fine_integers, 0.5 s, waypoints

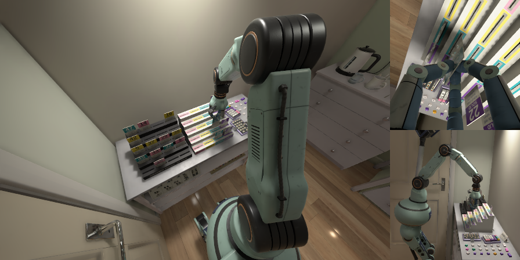R 437 -188 973, -5 1 -100, 100 0 -5, 0, tips 0 -9 146, 6 4 145, -7 4 144. Base. Head -29 52. Camera 38 174 1525, 54 -30 -79, -48 -88 0
43689,-18845,97293,-21947,-21907,456,16,0,-907,14561,614,401,14495,-655,431,14449,0,0,0,-5032,9043

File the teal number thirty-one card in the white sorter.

43616,-18845,95682,-22069,-21836,485,0,0,-114,14162,106,-192,14095,-3,-79,14026,-12,-20,1,-5020,9039
